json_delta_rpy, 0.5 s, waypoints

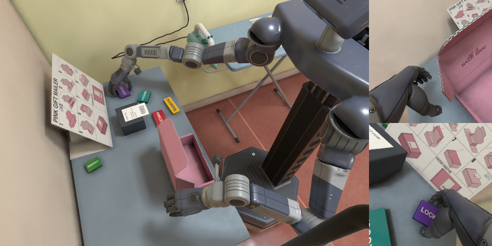R 622 -571 15, 0 0 -100, 99 11 0, 67, tips 15 6 125, 21 88 126, 4 88 125, -12 88 122, -28 90 109. L 561 135 143, 13 -21 -97, -95 26 -18, 75, tips 14 -2 125, 21 -92 125, 4 -92 125, -13 -92 122, -27 -90 109. Base. Camera 629 385 954, -20 -55 -81, -92 38 -3

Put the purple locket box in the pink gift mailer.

{"right": {"position": {"x": -0.7, "y": 0.0, "z": -1.3}, "rotation": {"roll": 0.0, "pitch": 0.1, "yaw": 0.0}, "grip": 0.47, "thumb": {"thumb_x": 0.0, "thumb_y": 11.0, "thumb_z": 0.0}, "index": {"index_x": 0.0, "index_y": -11.0, "index_z": 0.0}, "middle": {"middle_x": -0.1, "middle_y": -11.5, "middle_z": 0.0}, "ring": {"ring_x": 0.0, "ring_y": -12.0, "ring_z": 0.0}, "little": {"little_x": 0.0, "little_y": -12.0, "little_z": 0.0}}, "left": {"position": {"x": -0.2, "y": -0.1, "z": 0.0}, "rotation": {"roll": -0.1, "pitch": 0.0, "yaw": 0.0}, "thumb": {"thumb_x": 0.1, "thumb_y": -0.2, "thumb_z": 0.0}, "index": {"index_x": 0.0, "index_y": 0.3, "index_z": 0.0}, "middle": {"middle_x": 0.0, "middle_y": 0.5, "middle_z": 0.0}, "ring": {"ring_x": 0.0, "ring_y": 0.2, "ring_z": 0.0}, "little": {"little_x": -0.8, "little_y": -2.9, "little_z": -0.9}}, "base": {"forward": -0.2, "left": 0.1, "turn_left": 0.0}}
